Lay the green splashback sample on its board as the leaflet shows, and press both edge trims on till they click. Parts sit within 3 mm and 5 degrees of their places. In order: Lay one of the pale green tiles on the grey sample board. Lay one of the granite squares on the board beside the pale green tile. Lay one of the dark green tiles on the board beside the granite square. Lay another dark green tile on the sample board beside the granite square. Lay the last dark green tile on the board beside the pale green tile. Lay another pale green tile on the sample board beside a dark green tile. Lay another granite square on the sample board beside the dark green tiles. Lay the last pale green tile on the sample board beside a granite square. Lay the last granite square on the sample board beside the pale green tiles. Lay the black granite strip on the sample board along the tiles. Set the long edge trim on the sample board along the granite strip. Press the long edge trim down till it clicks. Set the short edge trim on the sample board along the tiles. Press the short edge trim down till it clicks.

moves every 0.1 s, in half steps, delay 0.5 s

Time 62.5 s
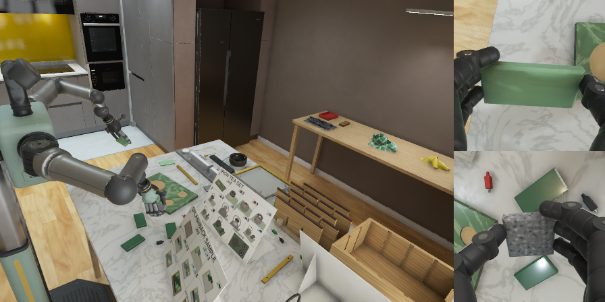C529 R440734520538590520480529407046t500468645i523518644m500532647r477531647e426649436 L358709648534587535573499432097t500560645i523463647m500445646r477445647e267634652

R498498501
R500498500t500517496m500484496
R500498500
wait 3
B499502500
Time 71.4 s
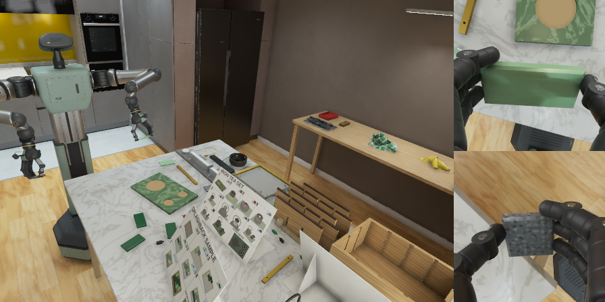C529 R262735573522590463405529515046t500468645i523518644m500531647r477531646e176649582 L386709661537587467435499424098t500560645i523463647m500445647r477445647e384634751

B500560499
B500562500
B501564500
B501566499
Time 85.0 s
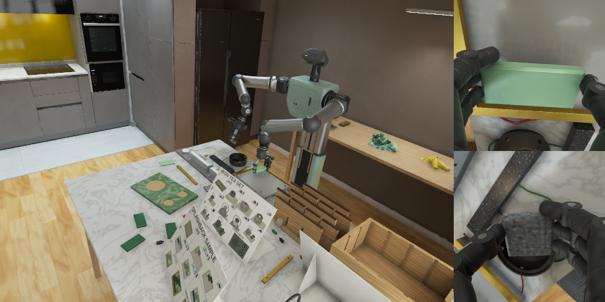C529 R527735721463590478514529595046t500467645i523518644m500530646r477530646e536649805 L575755659501600500420501440098t500560645i523463647m500445647r477445647e632655621

L499520504
L501516504
L500512506
L500508506
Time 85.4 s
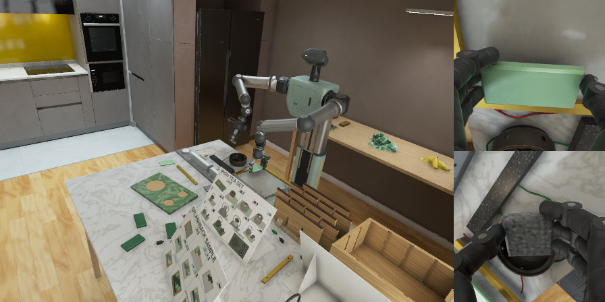C529 R527735721463590478514529595046t500467645i523518644m500530646r477530646e536649805 L570759667501600500419501441098t500560645i523463647m500445647r477445647e626658628

hold
L503498501
hold
hold
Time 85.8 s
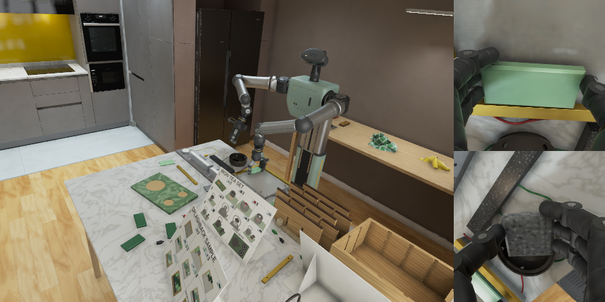C529 R527735721463590478514529595046t500467645i523518644m500530646r477530646e536649805 L569764668501600500419501441098t500560645i523463647m500445647r477445647e624661631

hold
hold
L504496499
hold
L504498499
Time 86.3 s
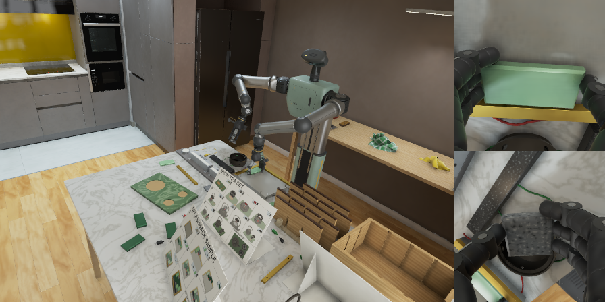C529 R527735721463590478514529595046t500467645i523518644m500530646r477530646e536649805 L569765669501600500419501441098t500560645i523463647m500445647r477445647e624662632

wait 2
Lt500485501m500514501r500513501
Lt500495501m500505501r500504501
Lt500501500m500499500r500499500
Li500499500
Li500498500m500499500r500499500
Lt500501500m500499500
Lt500503500i500496500m500497500r500497500
Lt500505500i500491500m500494500r500494500
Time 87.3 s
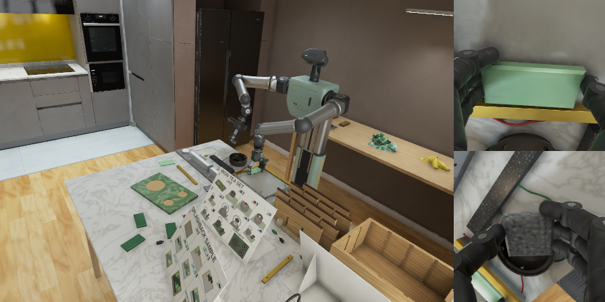C529 R527735721463590478514529595046t500467645i523518644m500530646r477530646e536649805 L569765669501600500419501441099t500561644i523463647m500445647r477445647e624662632

Li500485500m500491500r500491500
Lt500504500i500481500m500490500r500490500
Lt500501501i500482500m500494500r500494500
Rt500518496m500485497r500486496 Lt500499501m500499500r500499500
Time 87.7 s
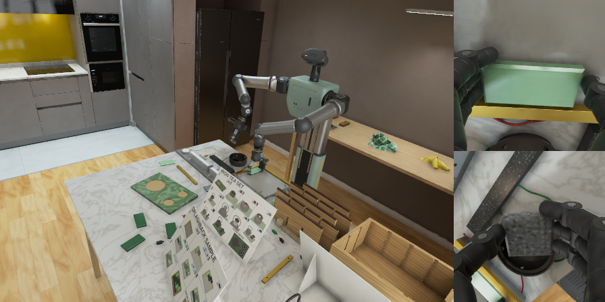C529 R527735721463590478514529595046t500467645i523518644m500530646r477530646e536649805 L569765669501600500419501441102t500563644i523462647m500443647r477443647e624662632

Lm500502500r500502500
Lt500499500m500503500r500503500
Lm500503500
hold
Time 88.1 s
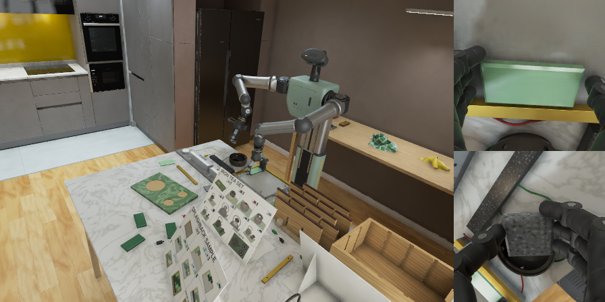C529 R527735721463590478514529595046t500467645i523518644m500530646r477530646e536649805 L569765669501600500419501441116t500568644i523447647m500433647r477434647e624662632

L502496499501500497500r500501500
L501490497508500491500
L501484497512498485500e484484516
L508484504510498486500e482478517
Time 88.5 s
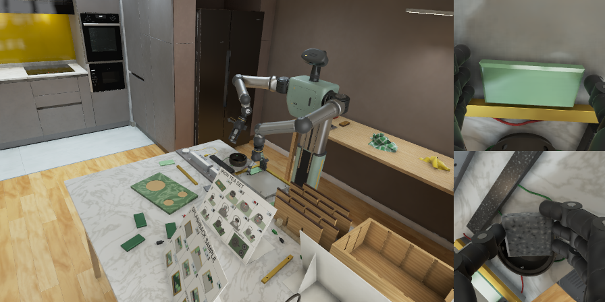C529 R527735721463590478514529595046t500467645i523518644m500530646r477530646e536649805 L569765669501600500419501441115t500566645i523436647m500434647r477434647e624662632

L513488513508500491500e491484510
L521494518
L526496521
L526498521
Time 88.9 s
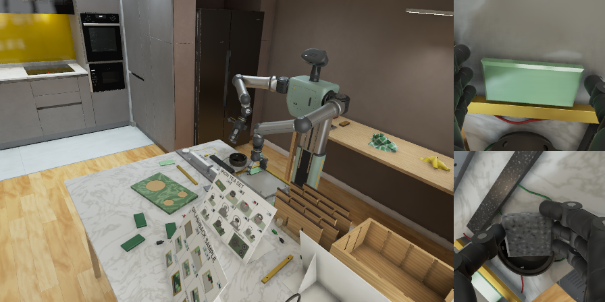C529 R527735721463590478514529595046t500467645i523518644m500530646r477530646e536649805 L569764668506600504420507441113t500566645i523436647m500435647r477435647e623662632

L520498516e498494501
L512498511e497490503
L505498503t500499500
L499500496
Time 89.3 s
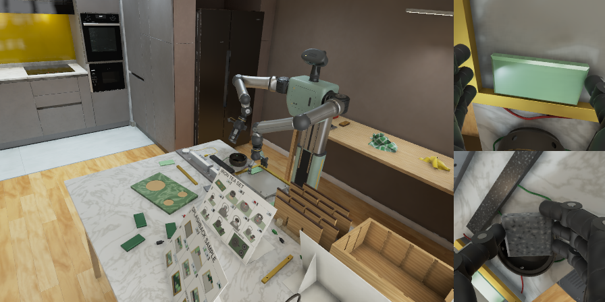C529 R527735721463590478514529595046t500467645i523518644m500530646r477530646e536649805 L572762671511599508420514441114t500567645i523436647m500435647r477435647e622658634

L495500491e489492510
L497498492
hold
L502498499
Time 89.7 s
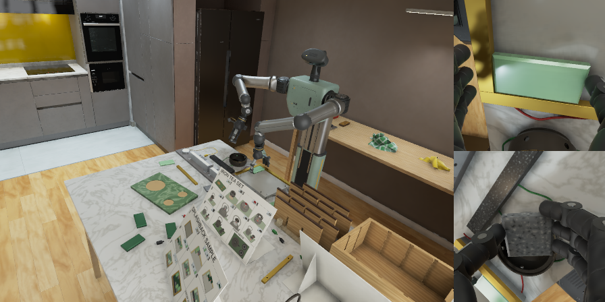C529 R527735721463590478514529595046t500467645i523518644m500530646r477530646e536649805 L575762674511599508420514441114t500567645i523436647m500435647r477435647e622657633

hold
L504494499
L508476493
L513454483499502503500
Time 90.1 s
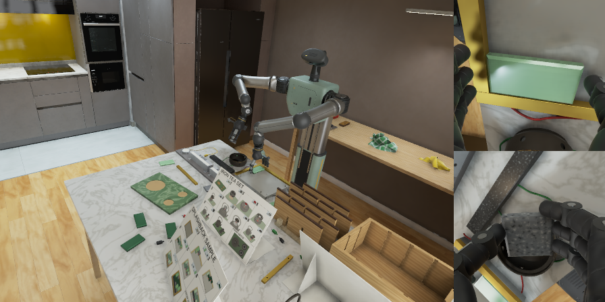C529 R527735721463590478514529595046t500467645i523518644m500530646r477530646e536649805 L574762673511599508420514441113t500566645i523436647m500435647r477435647e621656633

L523442467494506508500
L535440452489510516500
L542442442486514522500
L543444439484516522500
L544446437482518523500
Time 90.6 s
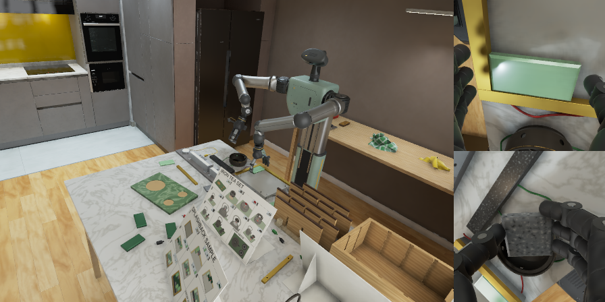C529 R527735721463590478514529595046t500467645i523518644m500530646r477530646e536649805 L574758672511599508420513441113t500566645i523436647m500435647r477435647e622655632

L544448437482518523500
L545448434482516523500e581456452
L547448432482518521500
L546448430483518518500
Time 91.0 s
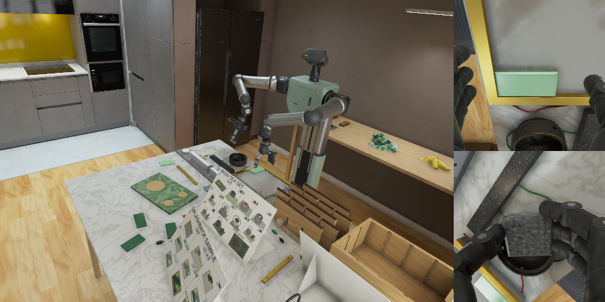C529 R527735721463590478514529595046t500467645i523518644m500530646r477530646e536649805 L581746661498600498415497448113t500566645i523436647m500435647r477435647e632645620

L549450426482518515500
L548454425482518510500
L548456423483518506500
L550458422482518502500e597484486
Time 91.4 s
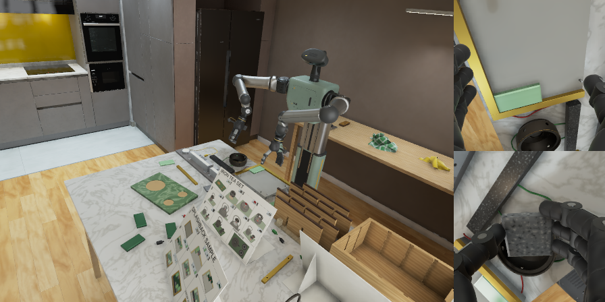C529 R527735721463590478514529595046t500467645i523518644m500530646r477530646e536649805 L589734646479597486411475461113t500566645i523436647m500435647r477435647e648635609

L550460422482518496500
L548462423481516494500
L548464423482516491500
L544468430484514491500
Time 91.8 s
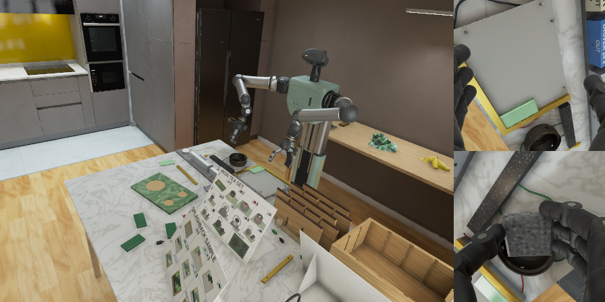C529 R527734721463590478514529595046t500467645i523518644m500530646r477530646e536649805 L599723629467592478410462478113t500566645i523436647m500435647r477435647e670629600

L538472438485512492500
L529478454487510494500
L519486470492506494500
L508492487
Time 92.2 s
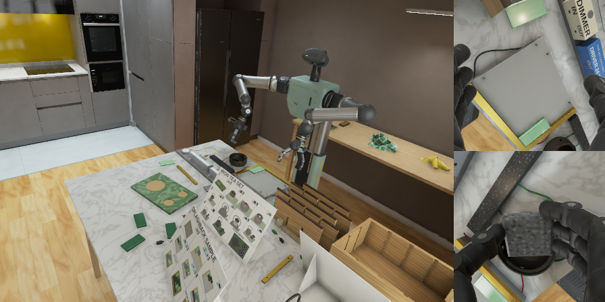C529 R527735721463590478514529595046t500467645i523518644m500530646r477530646e536649805 L609715612466589469407463496113t500566645i523436647m500435647r477435647e692627598

L503496497
hold
hold
hold
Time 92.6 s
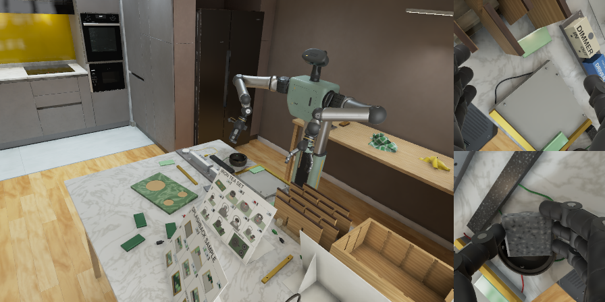C529 R527734721463590478514529595046t500467645i523518644m500530646r477530646e536649805 L617710599468587464405468508113t500566645i523436647m500435647r477435647e705628599

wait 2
L501500504
Le492494501
L501498504
hold
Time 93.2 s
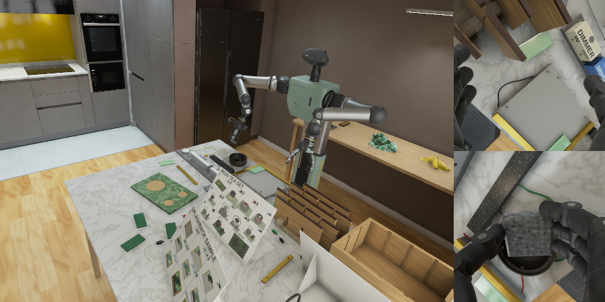C529 R527735721463590478514529595046t500467645i523518644m500530646r477530646e536649805 L617709598468587463405469508113t500566645i523436647m500435647r477435647e706628599

hold
B498504499
B491514495
B483526490
B479533488
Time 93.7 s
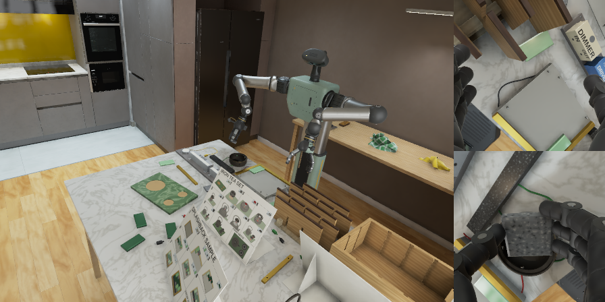C529 R527735721463590478514529595046t500467645i523518644m500530646r477530646e536649805 L617709598469587463405469508113t500566645i523436647m500435647r477435647e706627599

B482530490
B489518494
hold
L477500508
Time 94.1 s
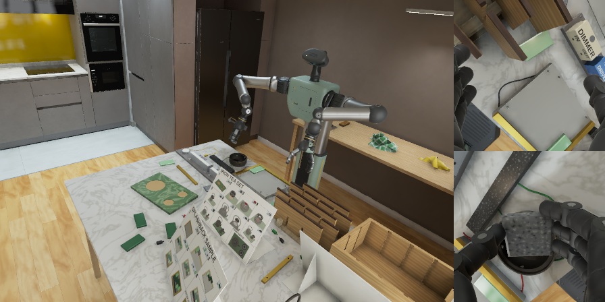C529 R528735721463590478515529595046t500467645i523518644m500530646r477530646e539649805 L617709598469587463405470509113t500566645i523436647m500435647r477435647e708627598

hold
hold
hold
hold
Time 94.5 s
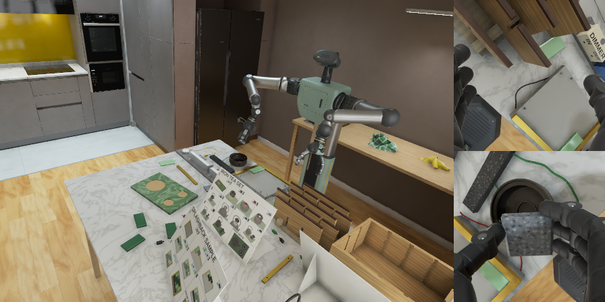C529 R545733719461590479517529594046t500467645i523518644m500530646r477530646e554649804 L631709593466587464406468511113t500566645i523436647m500435647r477435647e717627592

hold
hold
hold
R498500501500498500500
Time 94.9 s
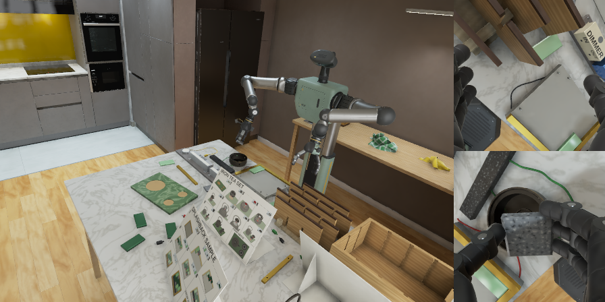C529 R540736721463590479518529594046t500467645i523518644m500530646r477530646e554649804 L625709595468588464405470512113t500566645i523436647m500435647r477435647e716627592

R512496479501490502500
R526492453501482502500
R537492428501472504500
R542492412503466503500
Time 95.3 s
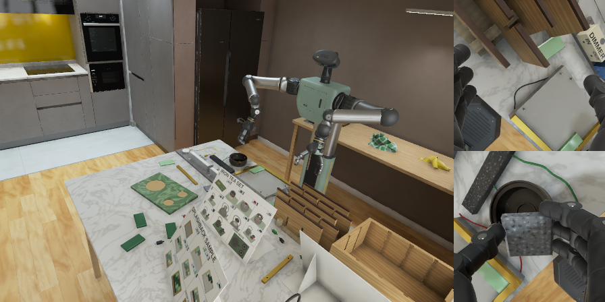C529 R543734720462590479517529594046t500467645i523518644m500530646r477530646e554649804 L628709594467587464406469511113t500566645i523436647m500435647r477435647e717627592

R542496406503464503500
R542498406501464504500e490502413
R543504409501464504500e493502416
R544508411501464504500
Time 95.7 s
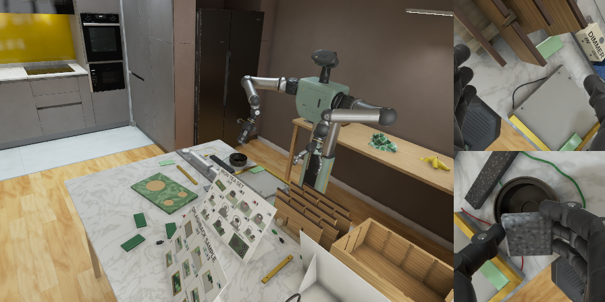C529 R544734715463590477510529595046t500467645i523518644m500530646r477530646e552649799 L627709595467587464406469512113t500566645i523436647m500435647r477435647e716627592

R543514409500462506500
R545518407500462506500
R543524409503464503500
R541528414506466500500
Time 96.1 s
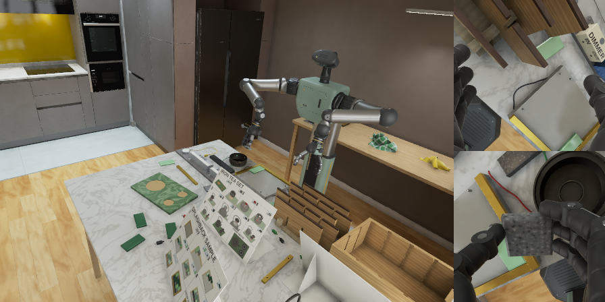C529 R553734694468590470484526595046t500467645i523518644m500530646r477530646e549650781 L627709594467587464406469511113t500566645i523436647m500435647r477435647e716627592

R536530433513474496500
R533532453519482494500
R525528473522490490500
R519526487523494488500
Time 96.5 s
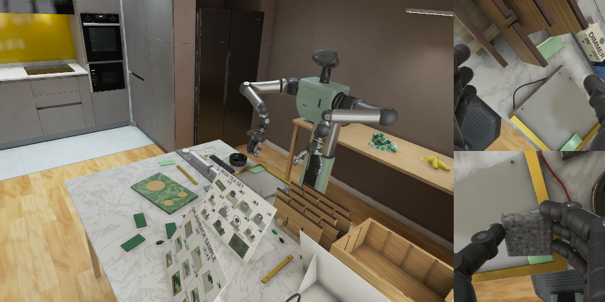C529 R562737673474589463457523587046t500467645i523518644m500530646r477530646e549653763 L627709594467587464406469512113t500566645i523436647m500435647r477435647e716627592

R515522495525498487500
R512522498526500489500
R512522498524500490500
R514522497524498490500
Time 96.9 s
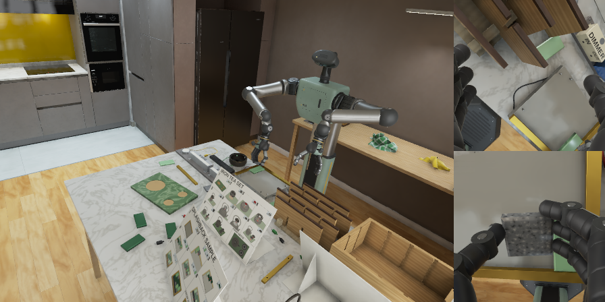C529 R571744657483593468440517579046t500467645i523518644m500530646r477530646e553656745 L627709594467587464406469511113t500566645i523436647m500435647r477435647e716627592

R512516498518498492500e533496447
R508510499513500494500e525492462
Re515496476
R501500504502500499500
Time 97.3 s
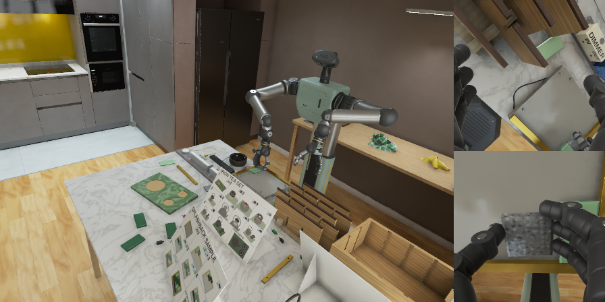C529 R574750655493599486439507579046t500467645i523518644m500530646r477530646e559657732 L627709594467587464406469512113t500566645i523436647m500435647r477435647e716627592

hold
hold
R516504511499500503500
R534512520
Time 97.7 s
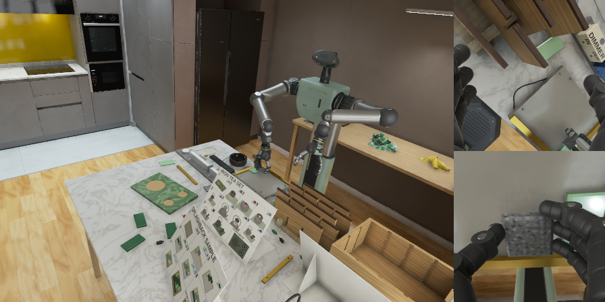C529 R577754654500600500439500579046t500467645i523518644m500530646r477530646e565657722 L628709594467587464406469511113t500566645i523436647m500435647r477435647e716627592

R541518526497498503500
R539522527
R528526520
R515526512
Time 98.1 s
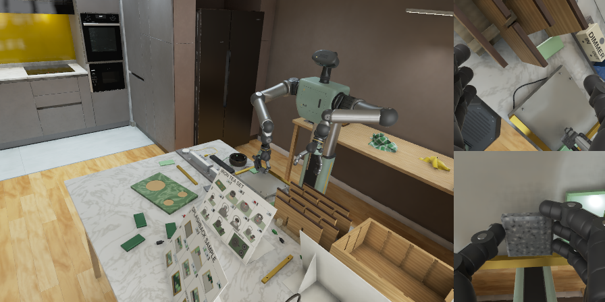C529 R577755654500600501439499579046t500467645i523518644m500530646r477530646e566657721 L627709594467587464406469512113t500566645i523436647m500435647r477435647e716627592

R508522506
R506520506
R507514508
R507506508
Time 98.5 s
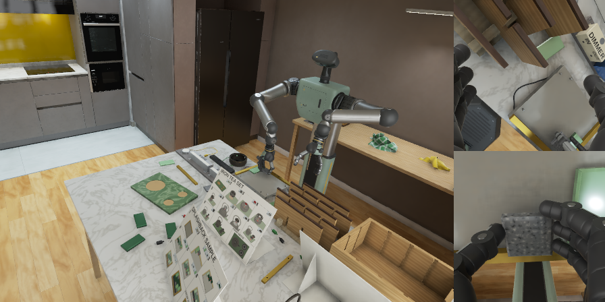C529 R585759659498600500438499579046t500467645i523518644m500530646r477530646e565660723 L628709594467587464406469511113t500566645i523436647m500435647r477435647e716627592

hold
hold
hold
R501498504500500500500
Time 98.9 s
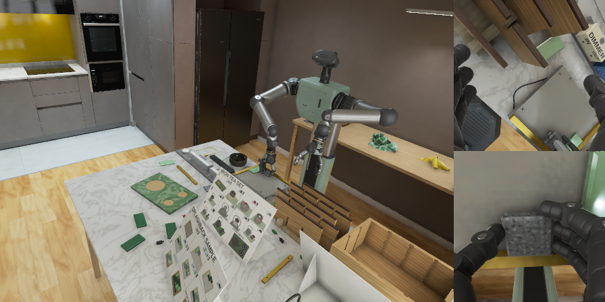C529 R587764660498600500438499579046t500467645i523518644m500530646r477530646e566663723 L627709594467587464406469511113t500566645i523436647m500435647r477435647e716627592

hold
hold
hold
hold
hold
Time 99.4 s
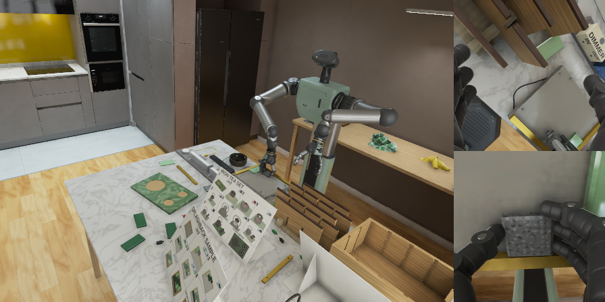C529 R587765660498600499439499579046t500467645i523518644m500530646r477530646e566664724 L627709594467587464406469512113t500566645i523436647m500435647r477435647e716627592

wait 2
Rt500514497m500490498r500491498
Rt500504499m500497499r500497499
Rt500499500m500501500r500501500
Ri500501500
Rt500499500i500502500
Rt500499500m500501500r500501500
Rt500497500i500505500m500503500r500503500
Rt500493500i500513501m500508500r500508500
Ri500520502
R499498503t500497500i500522502m500504501r500504501
Ri500512501m500501500
Ri500502500
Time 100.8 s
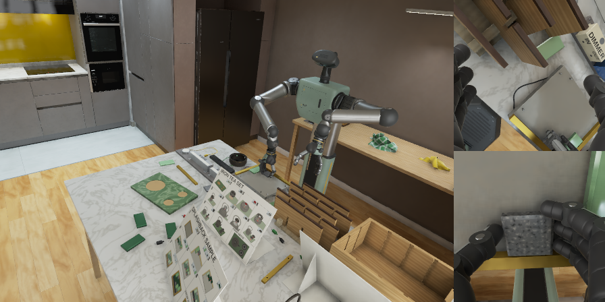C529 R588765660498600499439499579051t500464645i523520644m500533646r477532646e566664724 L628709594467587464406469512113t500566645i523436647m500435647r477435647e716627592

Ri500497500
R503500503
R506500504501500502500
R505496503509500508500
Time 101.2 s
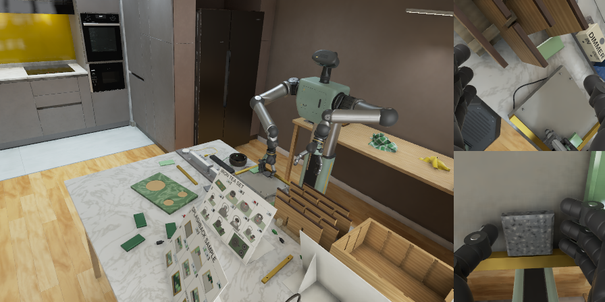C529 R588765660498600499439499579063t500459645i523538646m500539646r477539646e566664723 L628709594467587464406469512113t500566645i523436647m500435647r477435647e716627592

R504492501517502513500e539484447
R504492499520504514500t500501500e550470430
R503492501520502514500e552472436
R495494510515502512500t500501500e535480461
R490496520507502508500e513484483
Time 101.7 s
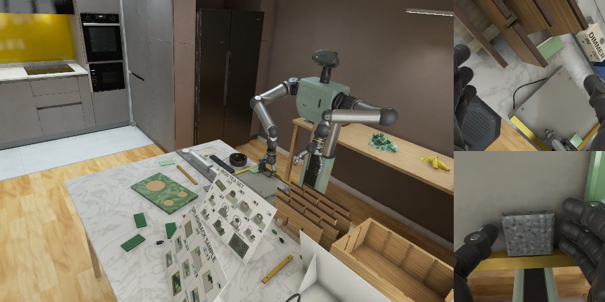C529 R588765661497600500439499579062t500459645i523540646m500539646r477539647e566664723 L627709594467587464406469512113t500566645i523436647m500435647r477435647e716627592

R484498529e496482499
R483500531e491482503
R486500528e491484505
R491500522502500499500t500502500e492496507
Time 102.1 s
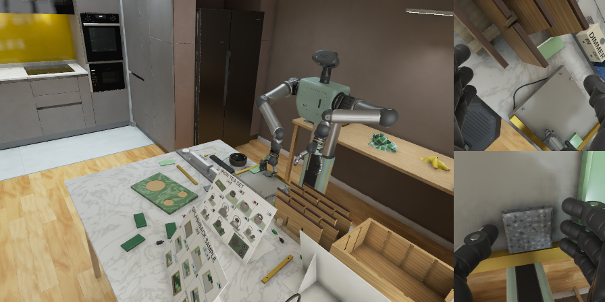C529 R588763660488598513441483579062t500459645i523539647m500539646r477539647e575659711 L628709594467587464406469511113t500566645i523436647m500435647r477435647e716627592

hold
hold
R504500499
R506500494
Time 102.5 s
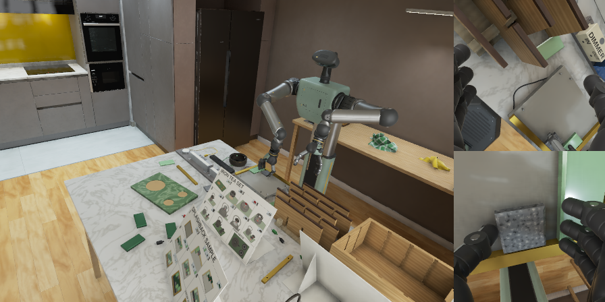C529 R586763665485598516442478579062t500459645i523539647m500539646r477539647e574654711 L627709594467587464406469512113t500566645i523436647m500435647r477435647e716627592

hold
Rt500499500
hold
Rt500498500
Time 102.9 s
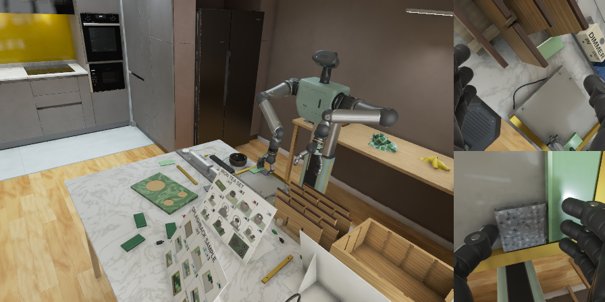C529 R584763667486598516442478579062t500460645i523539647m500539646r477539647e573653712 L628709594467587464406469511113t500566645i523436647m500435647r477435647e716627593

R501498504t500497500
R505494509503500501500
R504490513506500500500t500497500e511486488
R503492514t500499500e509480489
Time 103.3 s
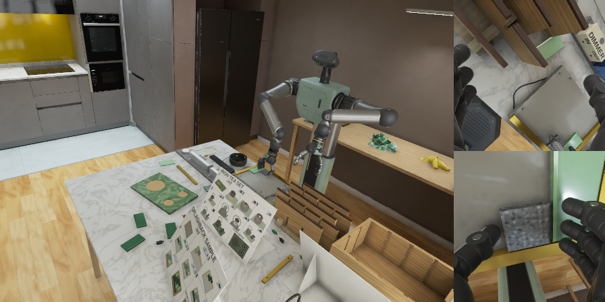C529 R585763666485598517442478579060t500462645i523539647m500539646r477539647e574653711 L627709594467587464406469512113t500566645i523436647m500435647r477435647e716627592

R498496511e503486495
hold
R501498502
R506498498
R507500496
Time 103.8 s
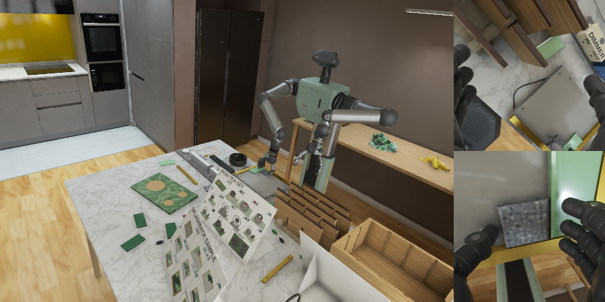C529 R586762667485597519442476578062t500460645i523539647m500539646r477539647e575652710 L627709594467587464406469512113t500566645i523436647m500435647r477435647e716627592

R505500496
hold
hold
hold
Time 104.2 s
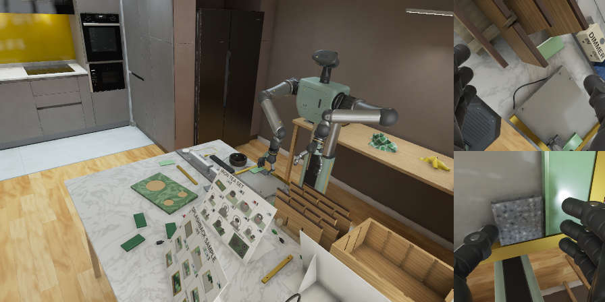C529 R586762668485597519442476578062t500459645i523539647m500539646r477539647e575650710 L628709594467587464406469511113t500566645i523436647m500435647r477435647e716627592

hold
hold
R499498504
hold
